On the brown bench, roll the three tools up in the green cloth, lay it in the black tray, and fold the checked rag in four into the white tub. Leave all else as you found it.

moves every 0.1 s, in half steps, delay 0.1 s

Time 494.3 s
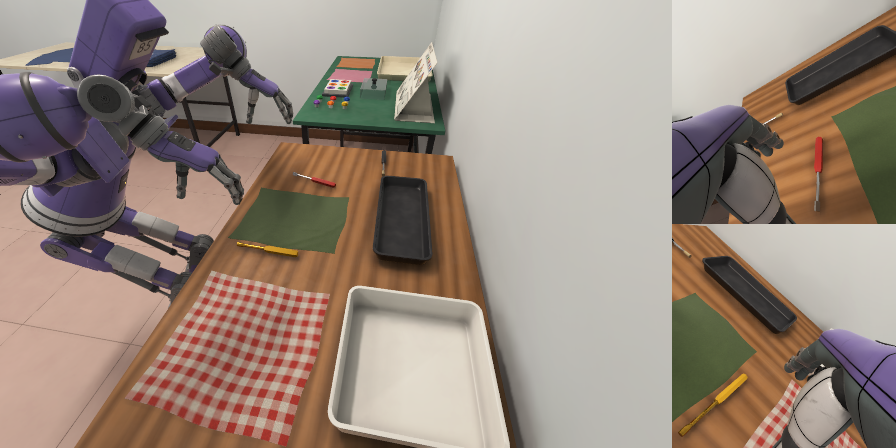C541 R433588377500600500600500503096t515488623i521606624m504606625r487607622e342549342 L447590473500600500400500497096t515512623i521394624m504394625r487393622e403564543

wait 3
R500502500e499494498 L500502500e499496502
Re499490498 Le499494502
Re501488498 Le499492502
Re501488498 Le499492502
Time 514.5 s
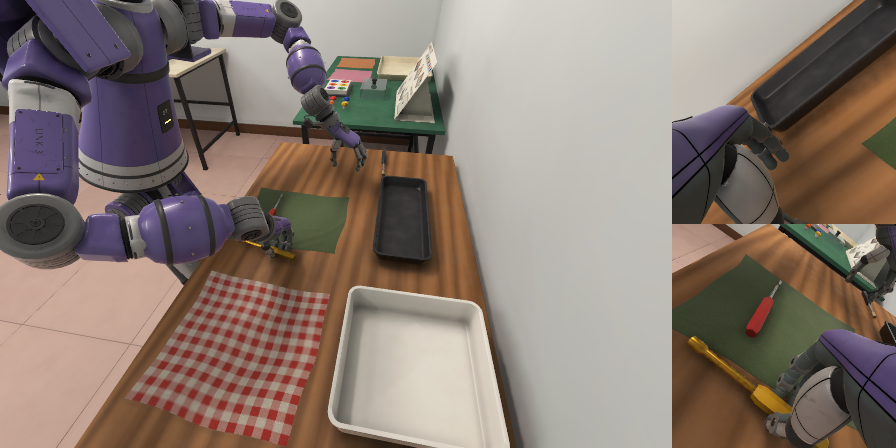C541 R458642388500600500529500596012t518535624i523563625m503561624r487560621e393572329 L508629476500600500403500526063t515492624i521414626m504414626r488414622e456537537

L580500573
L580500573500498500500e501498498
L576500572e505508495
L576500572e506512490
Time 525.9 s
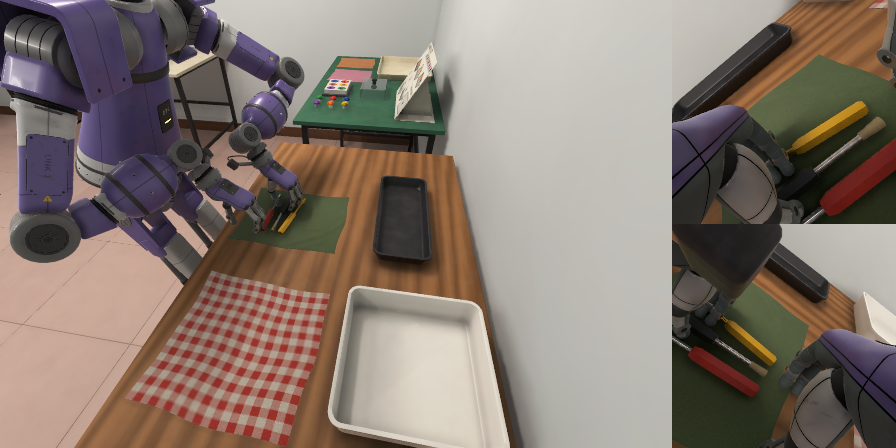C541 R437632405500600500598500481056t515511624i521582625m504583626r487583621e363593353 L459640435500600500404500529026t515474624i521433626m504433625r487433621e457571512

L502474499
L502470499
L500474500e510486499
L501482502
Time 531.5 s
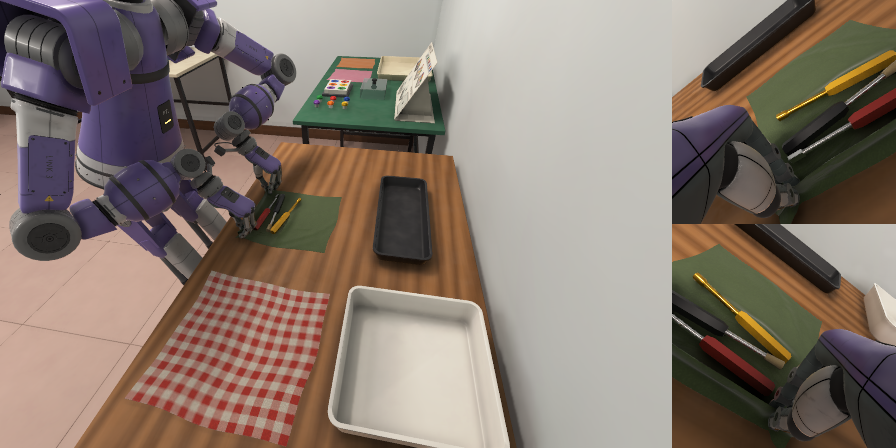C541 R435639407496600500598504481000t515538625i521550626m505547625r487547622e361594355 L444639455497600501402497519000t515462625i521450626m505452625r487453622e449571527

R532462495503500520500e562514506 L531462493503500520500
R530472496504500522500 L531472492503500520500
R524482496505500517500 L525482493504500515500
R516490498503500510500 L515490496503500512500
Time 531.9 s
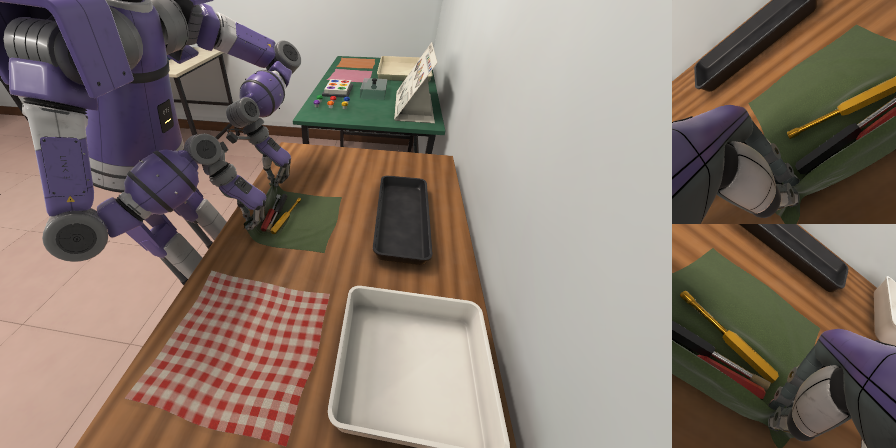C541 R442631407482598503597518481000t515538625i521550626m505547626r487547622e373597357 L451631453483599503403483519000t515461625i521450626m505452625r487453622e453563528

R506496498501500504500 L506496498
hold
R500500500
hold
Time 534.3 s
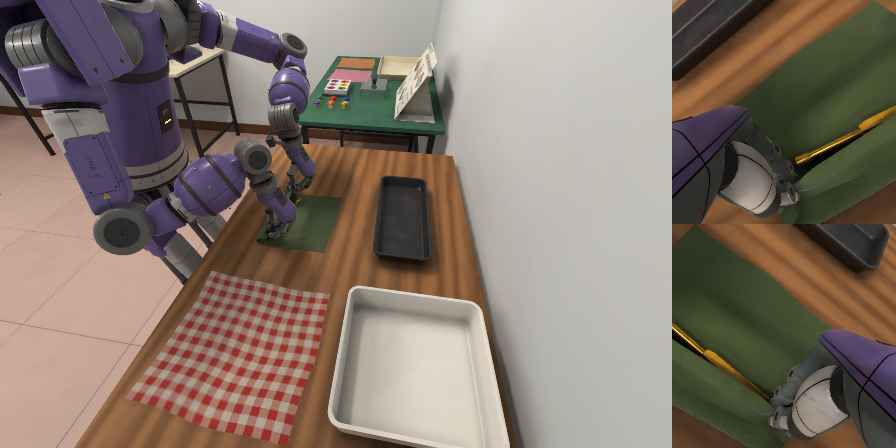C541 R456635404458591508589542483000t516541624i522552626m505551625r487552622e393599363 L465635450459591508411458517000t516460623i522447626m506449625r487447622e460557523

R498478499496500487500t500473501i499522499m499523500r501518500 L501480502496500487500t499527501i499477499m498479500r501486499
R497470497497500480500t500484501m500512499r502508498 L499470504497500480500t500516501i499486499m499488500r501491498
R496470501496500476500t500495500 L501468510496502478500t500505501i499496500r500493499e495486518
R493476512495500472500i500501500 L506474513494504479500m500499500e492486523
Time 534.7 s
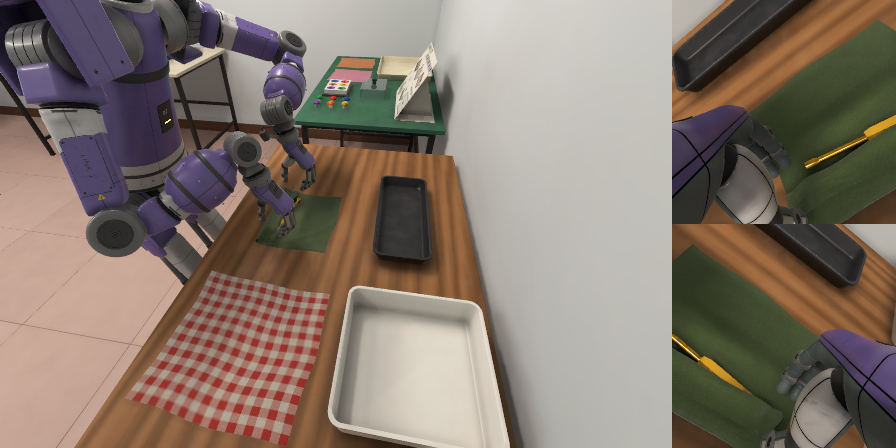C541 R456630403469595506593531482044t515517624i521575625m504576626r488575622e391599361 L465630451470595506407469518043t515483624i521424625m504425625r488428622e459556526

R491488529494500471500 L514486519495508481500t500499500e487488528
R487500545494500471500 L517496524498512484500
R486506554493500469500 L522500527496514487500
R483508559493500467500 L523504531496514487500
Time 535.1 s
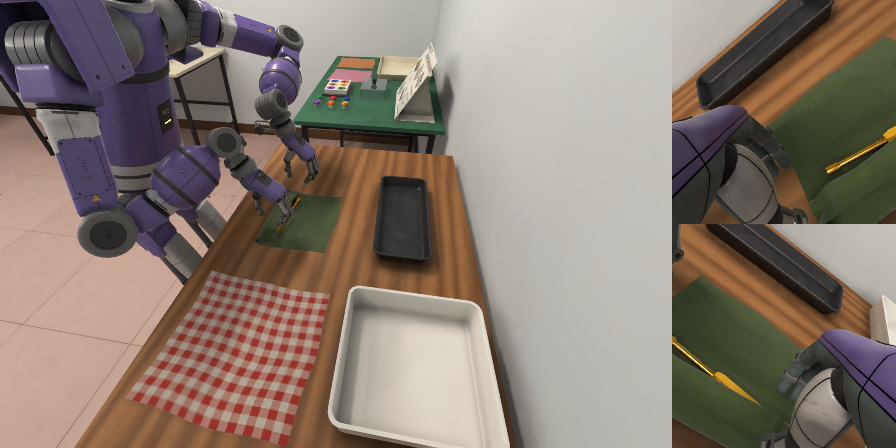C541 R454628410491600502598509481043t515518624i521576625m504576626r488576621e384600362 L469627456483599505405483526042t515482624i521425625m504425625r487424621e456553532

R482510561492500465500e464510528 L524504533496514485500
R485508558493500467500e471508529 L523502531494514485500
R486508556493500469500e473506530 L523502529494514487500
R489508549495500472500e487504520 L521504525495512489500
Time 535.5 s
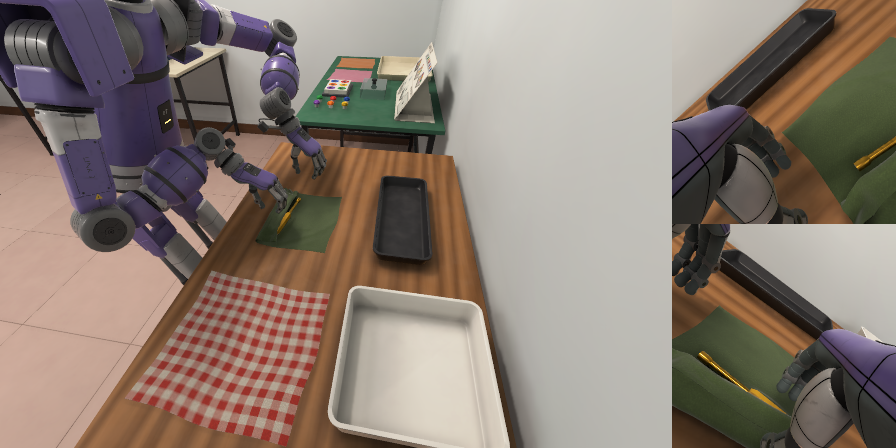C541 R451630423517599496597483481043t515518624i521576625m504576626r488576621e377603368 L474628462495600502407494537042t515482624i521425625m504425625r487424621e450550540

R491506534497500480500e502502508 L515502519496510493500
R495504520499500488500e509502502 L509502512499506496500
L505500505499502498500
R501500502
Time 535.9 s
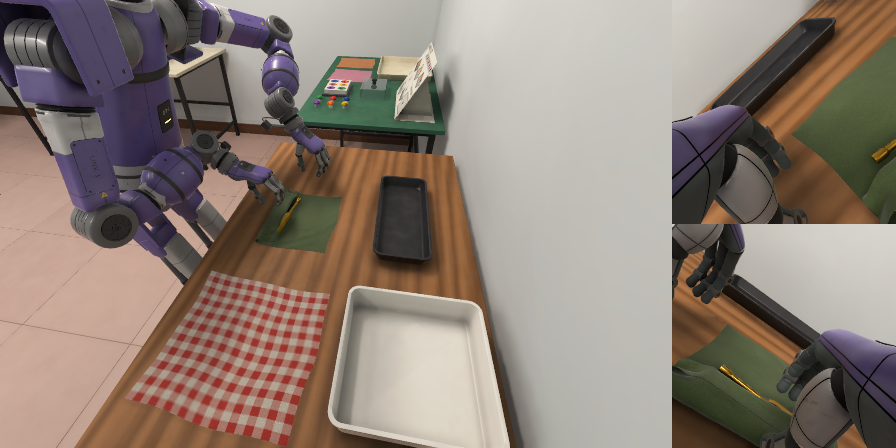C541 R450631430530595494594470482043t515518624i521576625m504576626r488576621e376603371 L477629466500600500409499542042t515482624i521425625m504425625r487424621e446548545

R500500500500500500500
hold
hold
Rt515508501i501511500m500504501
Rt540526494i502533496m500517503r499512502
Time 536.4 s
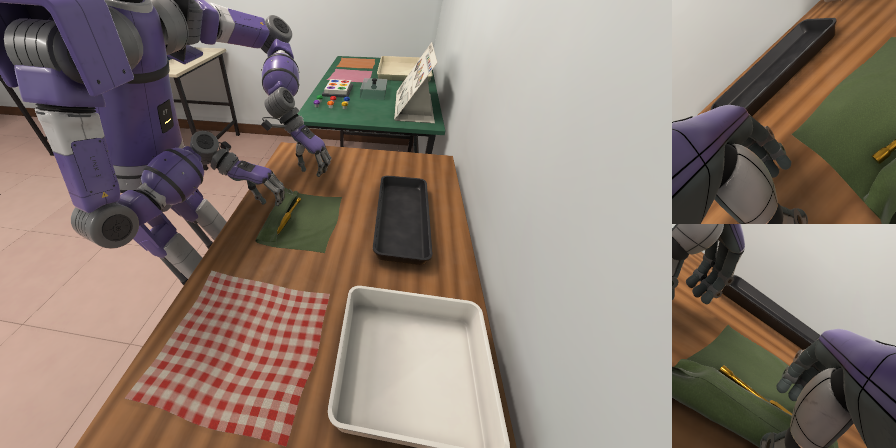C541 R450631430530595494593469482043t515518624i521576625m504576626r488576621e376603371 L477629466500600500409500542042t515482624i521425625m504425625r487424621e446548545

Rt552548478i504555482m500552495r497537498
Rt538562461i504552476m500568479r496556486
Rt503564454i504534477m500555475r496552477
Rt487544467i502515487r498528483
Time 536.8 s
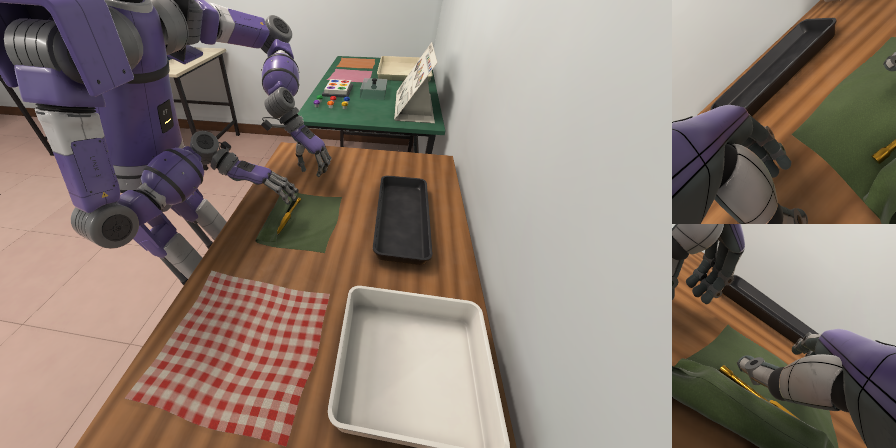C541 R450631430530595494593470482048t572571598i525634607m504636617r484622616e376603371 L477629466500600500409500542042t515482624i521425625m504425625r487424621e446548545

Rt488520484i501505494m500510491r499510491
Rt494507495i500503497r499507493
Rt496502500
Rt497501501e523498487
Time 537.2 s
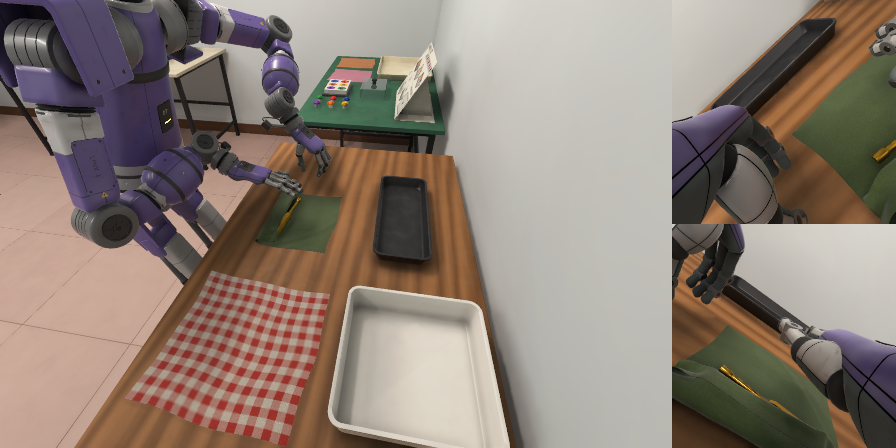C541 R450631430530595494593470482030t558603574i527643598m504653602r483643600e376603371 L477629466500600500409500542042t515482624i521425625m504425625r487424621e446548545

Ri500500499r500501499e545494475
Rt499500500i500501498e553490475
R500500500i500500499e552488477 Lt500501500i500499500m500499500r500499500
R496508501499500498500e535492482 L506500498t500506500i500494500m500493500r500494500
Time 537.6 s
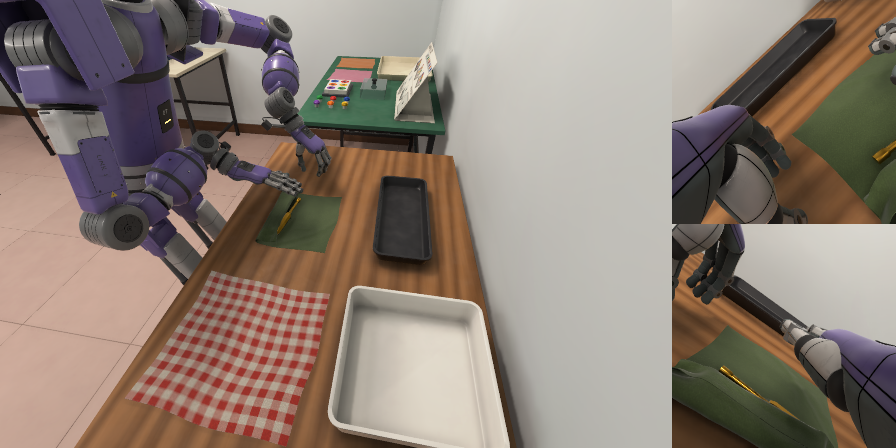C541 R450631430530595494593469482030t555604575i527644596m504653602r482645597e384602367 L478629466500600500409500542042t515482624i521425625m504425625r487424621e446548545

R488520501501500496500e505496488 L517500495t500512500i500488500m500488500r500488500
R476540503504498491500 L533500493t500516500i500484500m500484500r500484500
R464564506504496484500e476498488 L545500492t500518500i500483500m500483500r500483500
R462576506503496481500e480500495 L549500489t500518499i500482499m500482500r500482500
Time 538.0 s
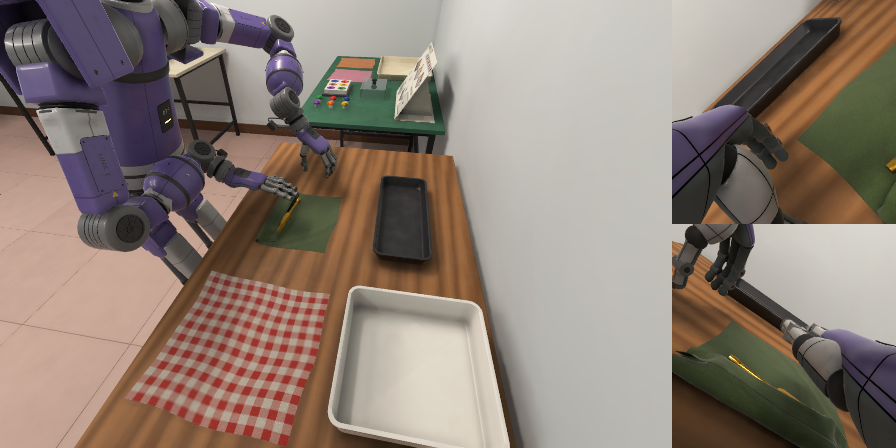C541 R448636430534594495592466482030t555604574i527643596m504653602r482645597e386601364 L481629465500600500409500542064t515492624i521414626m504413625r487413622e447548543

R468576505503498482500e488502503 L551498490t500514499i500486499m500486500r501489500
R486564502503498489500e502502508 L545498492r500493500
R508550498e510502508 L535500492r500496500
R529534494e518500505 L521500494
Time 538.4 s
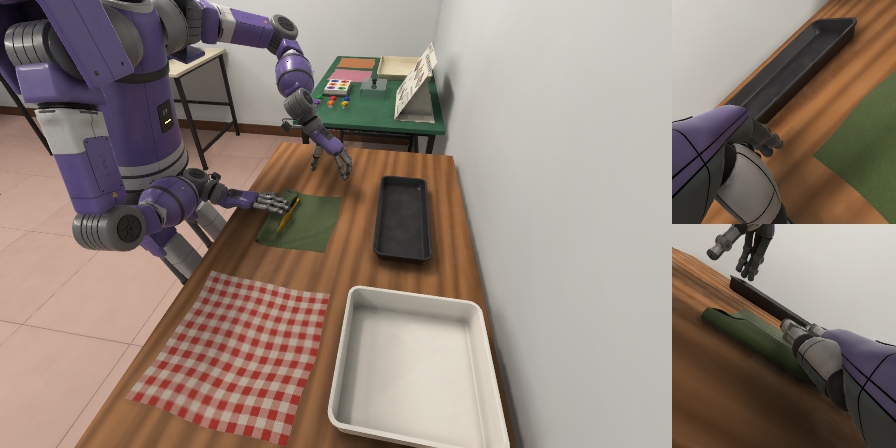C541 R442653431546589498587454483030t555604574i527643596m504653602r482645597e384601364 L493628463499600500409499542096t515512623i521395624m504394625r487395622e452547539

R547514491 L508500498
R565504486
R577502485r500498502
R585500483e547492497
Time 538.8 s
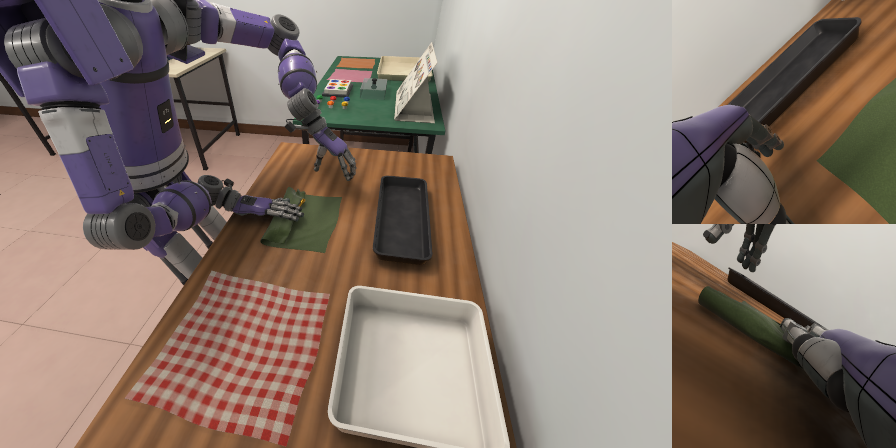C541 R454656429546589498587454483029t555604574i527643596m504653602r482646597e388601365 L495628462500600500409500542096t515512623i521396625m504394625r487393622e453547538

R584500481e549490497
R582500482t499500501e546490500
R585502483t500499502e545490504
R585502483e543490507
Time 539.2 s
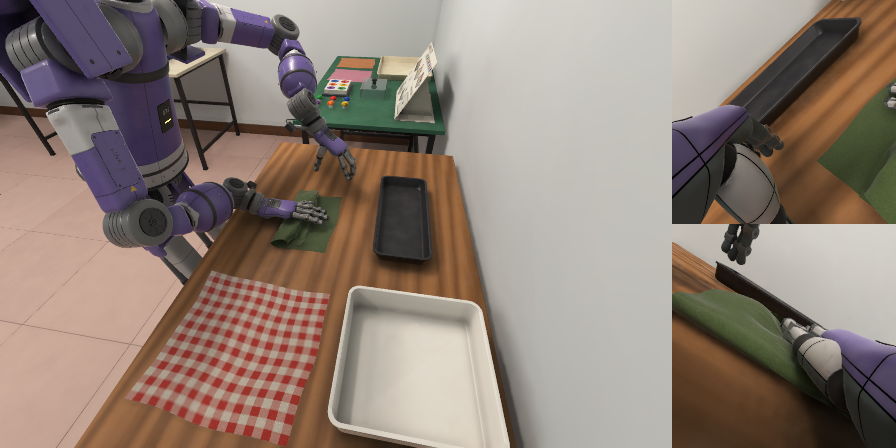C541 R470655426546589498588455483029t555604573i527643596m504653602r482644598e399599365 L495629462500600500409500542096t515512623i521396625m504394625r487393622e453547538

R582502482e544490509
R574502484
R565500486
R543486492t501500500
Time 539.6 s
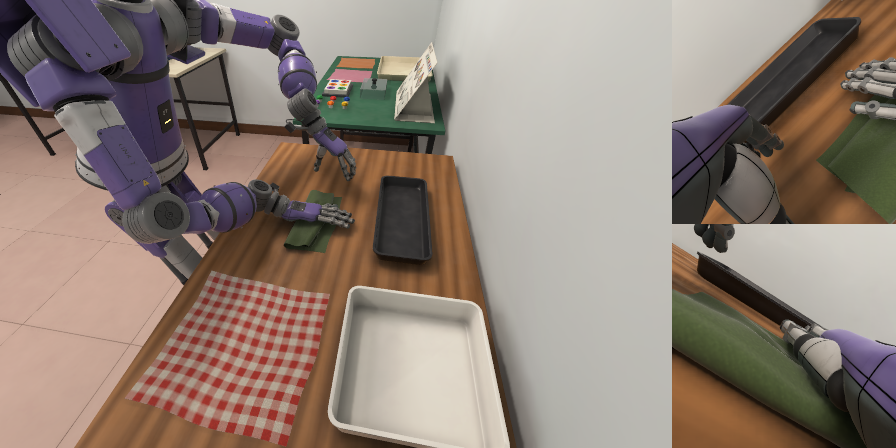C541 R490655422545589499588455483030t555604575i527643596m504653602r482644598e408596366 L495629462500600500409500542096t515512623i521396625m504394625r487393622e453547538

R522468496
R496456501
R474458505e492494479
R451472509t501500499e481500482
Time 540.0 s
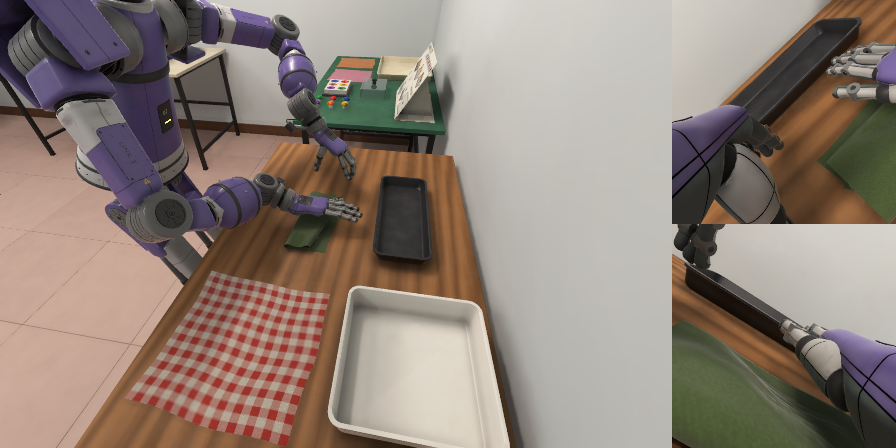C541 R493649421545589498588455483030t556603575i527643596m504653602r482644598e410595365 L495628462500600500409500542096t515512623i521396625m504394625r487393622e453547538

R428488516e465508487
R408500519t499500499e454514492
R396502522e447516496
R400502521e448514498
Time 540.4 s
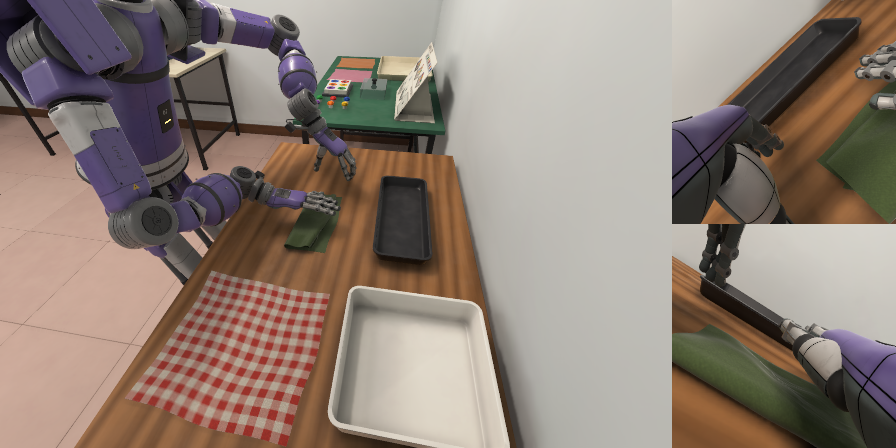C541 R475646425546589498588455483030t556604574i527643596m504653602r482644598e404596362 L495629462500600500409500542096t515512623i521396625m504394625r487393622e453547538

R404502520e451512501
R423502515t499501500e461510502
R449502510
R476500504t500501500
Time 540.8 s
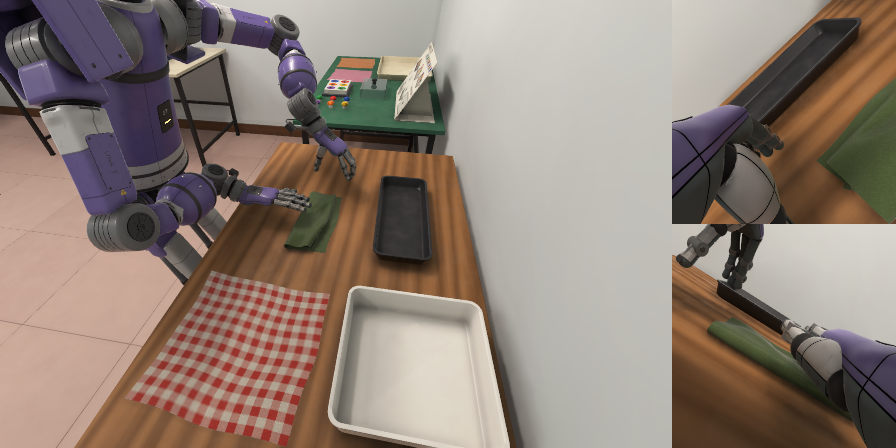C541 R457646428546589498588455483030t555604574i527643596m504653602r482644598e393599362 L495629462500600500409500542096t515512623i521396625m504394625r487393622e453547538

R492500502t501500500
hold
hold
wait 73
R506510498 L504500501
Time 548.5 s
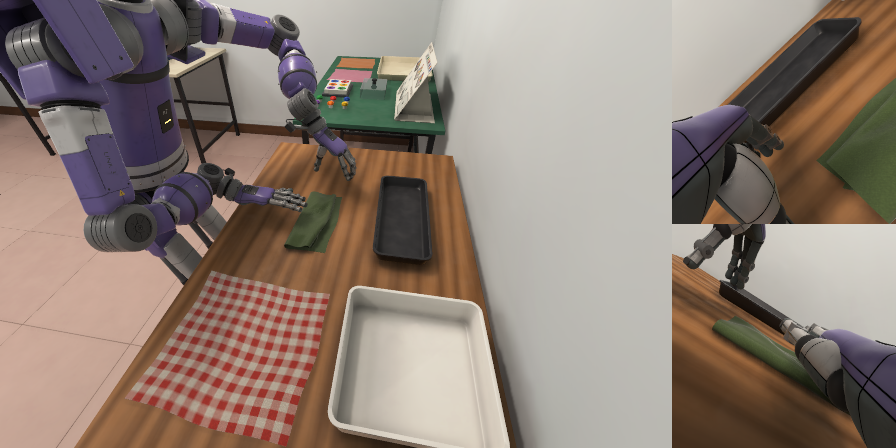C541 R455646429546589498588455483029t556604574i527643596m504653602r482644598e391599362 L495629462500600500409500542096t515512623i521396625m504394625r487393622e453547538

R513524496 L508500500
R518538497 L510500497
R520544497 L510500497
R528534495 L506500498
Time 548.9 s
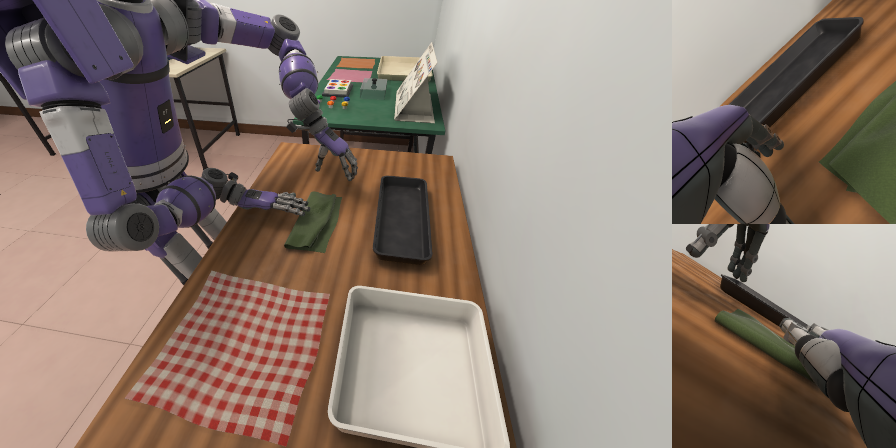C541 R457651428545589498588455483029t556604574i527643596m504653602r482644598e392600363 L496629462500600500409500542096t515512623i521396625m504394625r487393622e453547538

R537518492e524496504
R553508488e534492501
R569506485e540492501
R579504485e542490503
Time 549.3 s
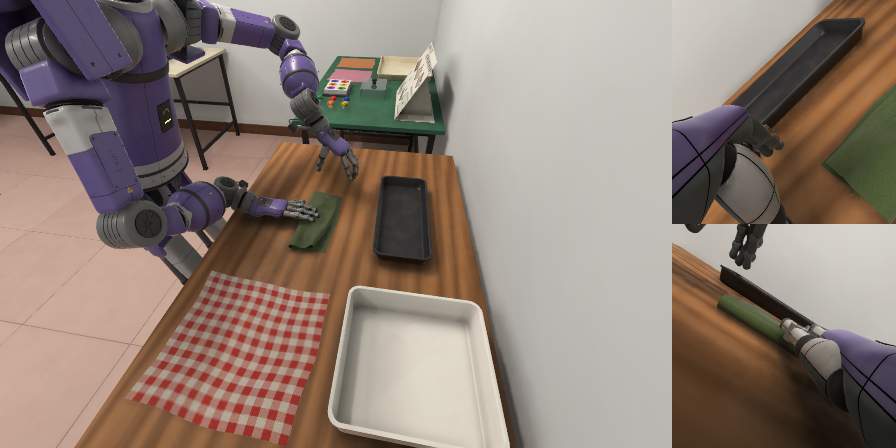C541 R465655427546589498587454483030t556604574i527643596m504654601r482648594e397599365 L497628462500600500409500542096t515512623i521396625m504394625r487393622e454547537

R579500485r500497504e541490505
R570498485r500497504e536490504
R560498485r500499501e532490504
R541486491r500500499
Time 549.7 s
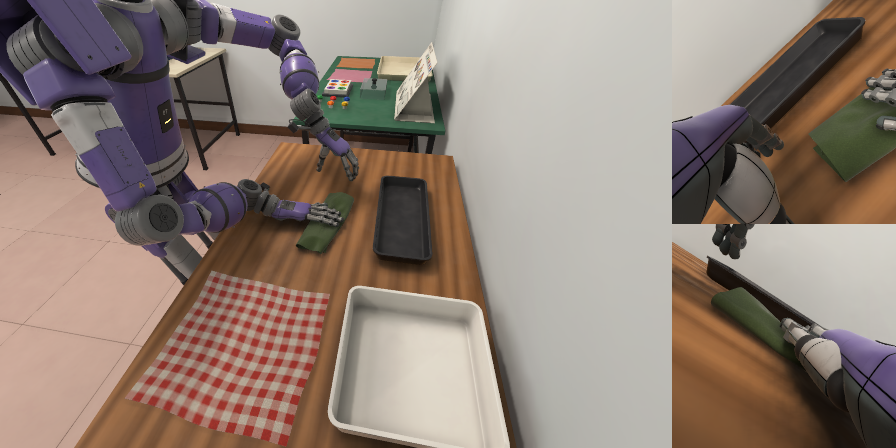C541 R482656423546589498587455483029t556604573i527643596m504653602r482644598e405597366 L497629462500600500409500542096t515512623i521396625m504394625r487393622e454547537

R520474497t500499502
R502458501r500501499
R484454502
R460466507t501500500
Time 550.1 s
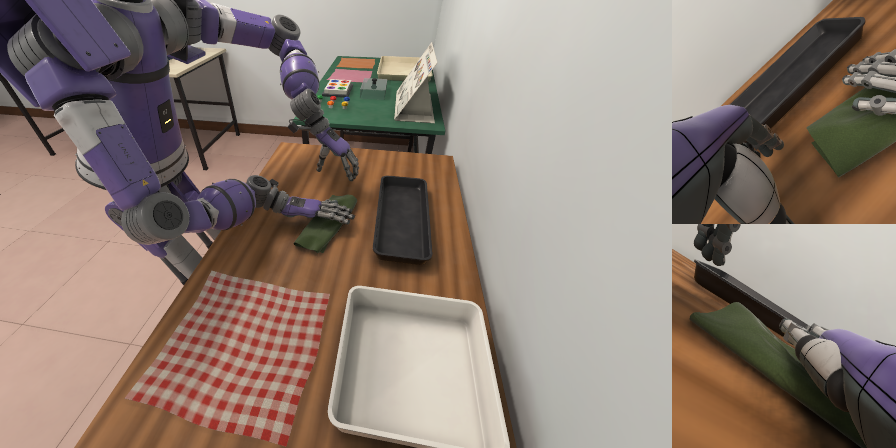C541 R488650422545589498588455483030t556604575i527643596m504653602r482644597e408596364 L497629462500600500409500542096t515512623i521396625m504394625r487393622e454547537

R441486512e475506490
R430498515t499501499e469508494
R425502514t497501500e464510497
R443502512e471508500
